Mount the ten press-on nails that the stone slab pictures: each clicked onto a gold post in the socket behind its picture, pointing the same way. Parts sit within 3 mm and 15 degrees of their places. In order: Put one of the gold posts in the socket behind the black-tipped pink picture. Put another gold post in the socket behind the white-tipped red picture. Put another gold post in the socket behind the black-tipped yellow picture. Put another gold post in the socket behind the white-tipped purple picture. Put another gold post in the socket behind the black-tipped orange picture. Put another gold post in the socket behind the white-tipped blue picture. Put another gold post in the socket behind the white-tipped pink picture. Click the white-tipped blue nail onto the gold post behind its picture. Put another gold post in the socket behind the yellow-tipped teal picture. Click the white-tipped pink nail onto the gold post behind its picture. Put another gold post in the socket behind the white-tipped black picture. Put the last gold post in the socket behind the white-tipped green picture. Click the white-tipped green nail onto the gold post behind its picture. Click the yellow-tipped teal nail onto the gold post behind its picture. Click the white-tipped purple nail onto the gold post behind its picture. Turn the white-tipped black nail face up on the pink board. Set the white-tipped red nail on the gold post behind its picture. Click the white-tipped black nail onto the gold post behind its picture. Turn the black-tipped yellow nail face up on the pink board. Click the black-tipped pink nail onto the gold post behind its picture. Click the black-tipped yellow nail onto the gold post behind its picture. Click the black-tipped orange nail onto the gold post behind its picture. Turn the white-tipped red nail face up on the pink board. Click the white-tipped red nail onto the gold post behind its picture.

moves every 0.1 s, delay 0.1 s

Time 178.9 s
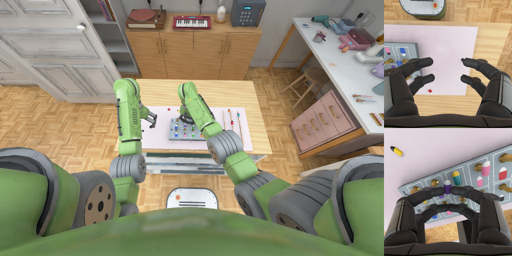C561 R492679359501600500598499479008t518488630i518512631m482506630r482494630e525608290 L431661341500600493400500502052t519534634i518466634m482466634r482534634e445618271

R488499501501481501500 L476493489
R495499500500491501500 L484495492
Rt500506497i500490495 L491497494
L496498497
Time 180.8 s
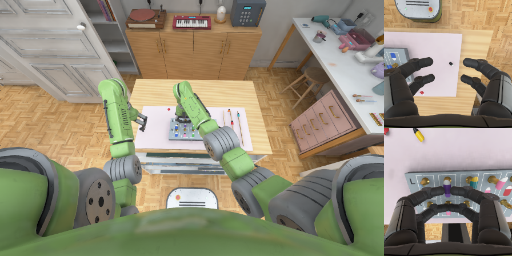C561 R489680360500600500600500497008t518487632i518511630m482506630r482494630e523608291 L424659337500600492400500502052t519534634i518466634m482466634r482534634e443616270

R501507499
R501508499i500491497m500492496r500508496
R501507498
Rt500504499i500491496
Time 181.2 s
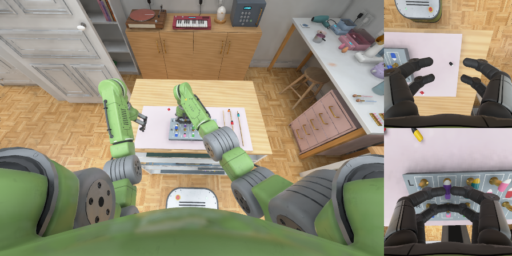C561 R489682361500600501600500497006t518490629i518511630m482506630r482494630e523609292 L424659338500600492400500502052t519534634i518466634m482466634r482534634e443616270

Rt500502501i500494498m500495498r500505498 L501500500
hold
hold
R503508497
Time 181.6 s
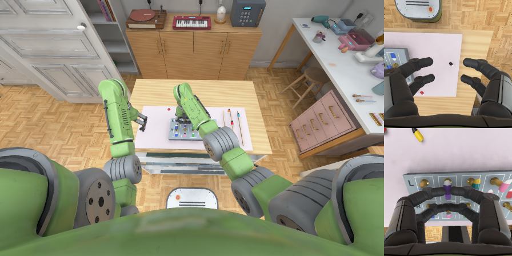C561 R488682361500600501600500497006t518489629i518511630m482506630r482494631e523609292 L424660338500600492400500503052t519534634i518466634m482466634r482534634e443616271

R503509497
R503511497
R503512497
R503511497
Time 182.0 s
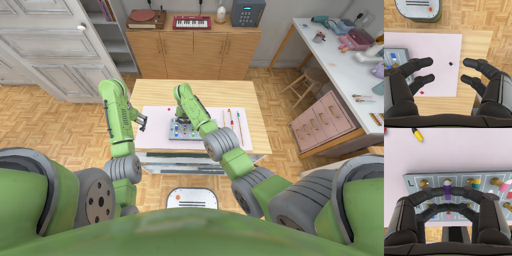C561 R488683361500600502600501497006t518489629i518511629m482506630r482494631e523609292 L424660338500600492400500502052t519534634i518466634m482466634r482534634e443616271

hold
hold
R504511497495500499500
R505511496492500499500
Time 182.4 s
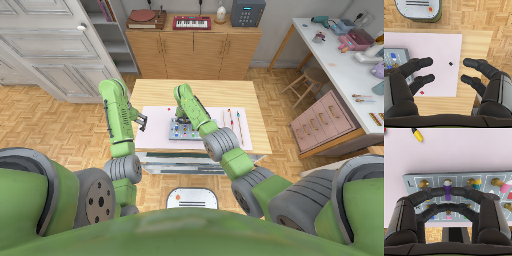C561 R488683361500600501600500497006t518489628i518511629m482506630r482494631e523609293 L424660338500600492400500503052t519534634i518466634m482466634r482534634e443616271

R505511496492500500500
R504512496493500500500
hold
R504511496
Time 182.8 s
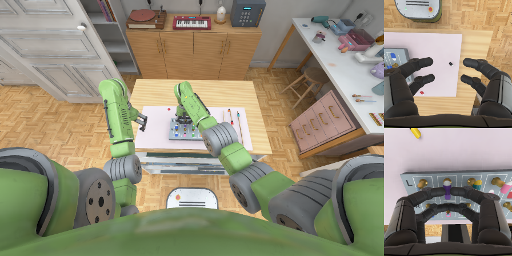C561 R489683361499600494600500497006t518489628i518511628m482506630r482494631e522606296 L424660338500600492400500502052t519534634i518466634m482466634r482534634e443616271

hold
hold
R503505497499500500500 L501501500500499500500t500498498i500501500m500501500
R502500498501500500500 L501503501500497500500t500496498i500505499m500505499r500496499
R501498498t500504500r500506497 L501505502500495500500t500498497i500502497m500502497r500498497
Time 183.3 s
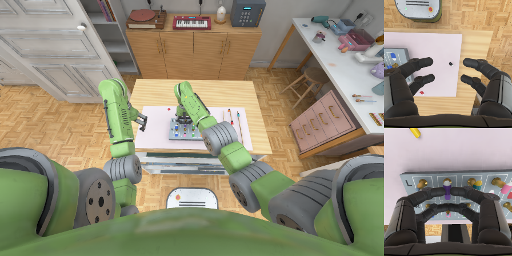C561 R489683361499600495600501497006t518489629i518511629m482506630r482494631e523607295 L424660338500600492400500501051t519533633i518466634m482466634r482534634e443617271

R501498498t500503499i500496499m500496498r500504498 L501508502500492500500t500494498i500507497m500506497r500493497
Rt500501499i500498499m500498499r500501499 L501511502500490500500t500498501i500501500m500501500r500499500
Rt500499499i500500499m500501500r500499500 L501515503500487500500t500499500i500503498m500503498r500497498
Rt500498499i500501499r500499500 L501518504500484499500t500494500i500502500m500503500r500497500
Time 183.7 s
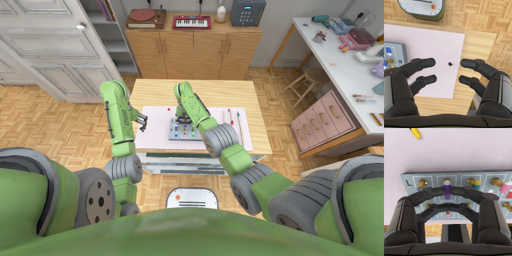C561 R489683360499600496600500497006t518489630i518511630m482506631r482493631e523607294 L424664339501600492401500490042t519528631i518471632m482471632r482529632e442620271

Rt500497499i500503499m500502500r500498500 L501521506500482499500i500508499m500508499r500492499
Rt500496500i500503500m500503500r500498500 L501524507499480499500t500496500i500510500m500505500
Rt500493501i500506500m500507500r500493500 L501525507499479500500t500498500i500505500m500505500
R501497499t500493501i500506501m500511500r500489500 L501524507499479500500i500505500m500505500r500495500
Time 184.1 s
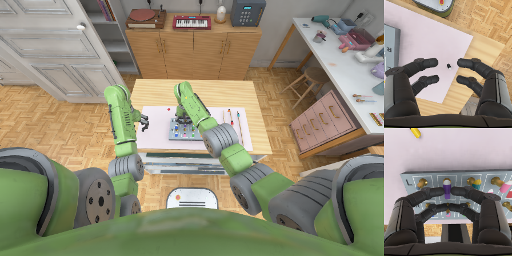C561 R489683360499600495600500497012t518485629i518513630m482509631r482491631e523607294 L424673342504599491407501464028t519523631i518479631m482477631r482523631e441626274

R501495499t500496501 L501522506500480500500
R501491499t500500501 L501520505500482500500t500498500
R502488498500501500500 L501517504500485500500t500496500
R505490496500507499500t500501500 L501513503500488500500t500499499i500503499m500503499r500497499
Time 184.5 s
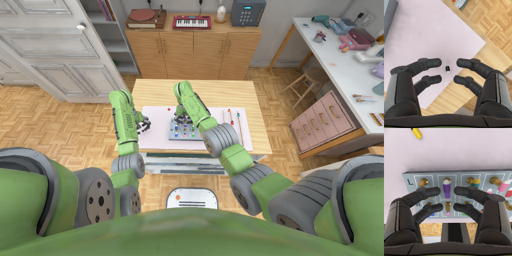C561 R489680360499600496600500497022t518481631i518519630m482519631r482481631e523606293 L424683344507599491420500440024t519521631i518482631m482481631r482519631e441630276

R510493495500514499500 L501510502500491500500t500499500i500501500m500501500r500499500
R519494491500526499500 L501506501500494500500t500499499i500502499m500502499r500498499
R525491489499536499500t500499500i500501500 L501503501500496500500t500498500i500499500m500499500r500501500
R530491486499543498500
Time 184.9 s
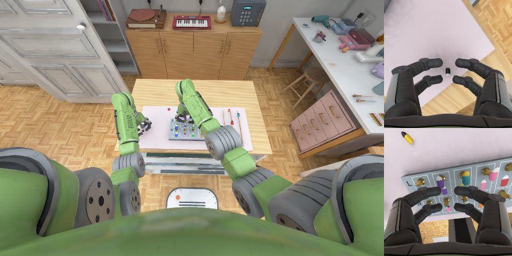C561 R494677357499600496596499471022t518481630i518519630m482519631r482481631e527609289 L424687346508599491428500431020t519519630i518483630m482483630r482517630e440631277

R531490486499546497500
R532490486499546497500
R531490487499546497500
R531490486499546497500
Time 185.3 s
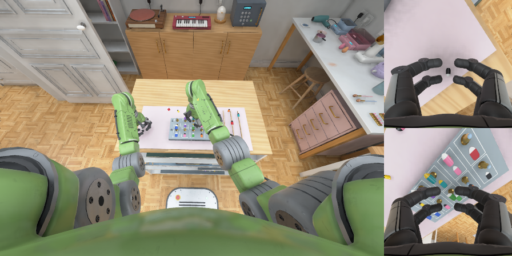C561 R506673352499600495559497420023t518480630i518520630m482519631r482481631e534613282 L424687346508599491428500430020t519518630i518482630m482482630r482518630e440631277

R531490486499546497500
R531490487499546497500
R531490487498546497500
R531490486498546497500
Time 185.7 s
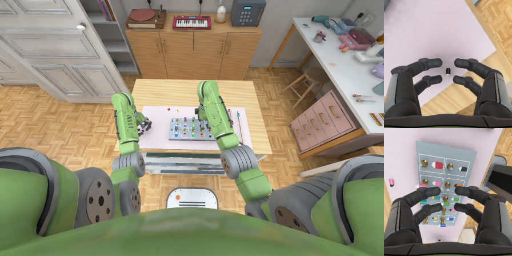C561 R517669348500600495506495400023t518480630i518520630m482519631r482481631e538615277 L424687346508599491428500430020t519518630i518482630m482482630r482518630e440631277

R532490486499546497500
R532491486499546497500
R531491487499546496500
R531490487498546496500
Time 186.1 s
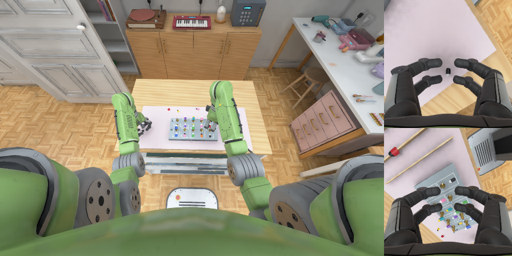C561 R529665342499600494444495417023t518480630i518520630m482519631r482481631e543617271 L424687346508599491428500430020t519518630i518482630m482482630r482518630e440631277

R531490487499546496500
R530491487499545497500
R528491487499541497500
R522493490499532497500
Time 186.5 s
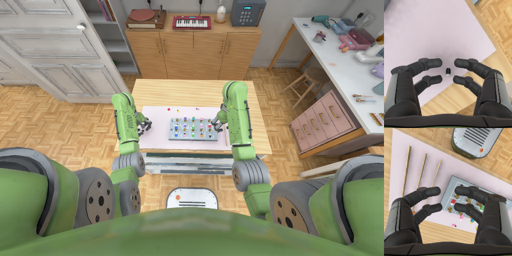C561 R543661337499600493403498476023t518480630i518520630m482519631r482481631e548618266 L424687346508599491428500430020t519518630i518482630m482482630r482518630e440631277

R514496493499521498500
R507497497499510499500
hold
hold
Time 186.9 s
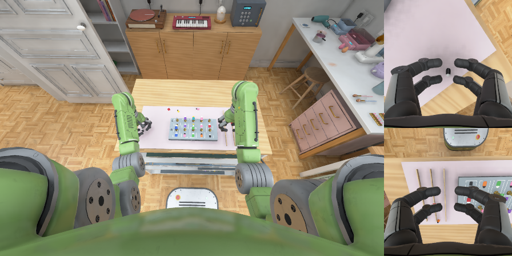C561 R548659335499600492400500503023t518480630i518520630m482519631r482481631e548618265 L424687346508599492428500430020t519518630i518482630m482482630r482518630e440631278

hold
R500500498500500500500
hold
hold
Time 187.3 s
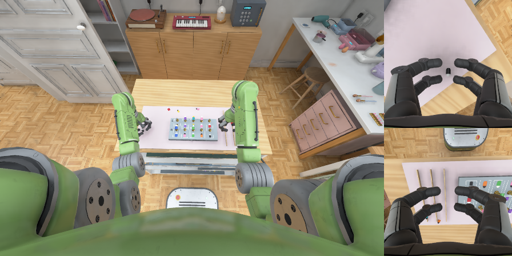C561 R548659335500600492400500503023t518480630i518520630m482519631r482481631e548618265 L424687346508599491428500430020t519518630i518482630m482482630r482518630e440631277

hold
L499500499
hold
L500499499
hold
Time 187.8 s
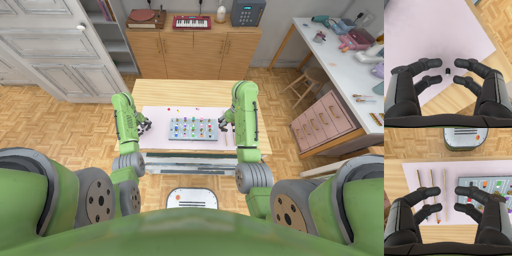C561 R548660335500600492400500502023t518480630i518520630m482519631r482481631e548618265 L424687346508599491428500430020t519518630i518482630m482482630r482518630e440631277

L500506499
L499519499500499500500
L499523499
L499517499500499500500
L500508499
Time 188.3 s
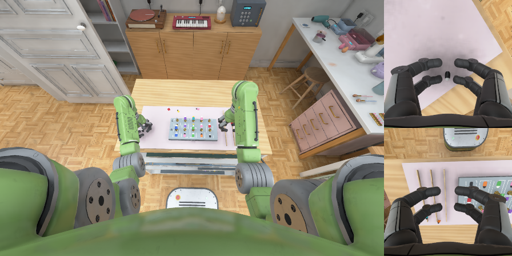C561 R548659335500600492400500502023t518480630i518520630m482519631r482481631e548618265 L423694346508599491429500430020t519518630i518482630m482482630r482518630e440633278

hold
Lm500500501r500500501
hold
hold
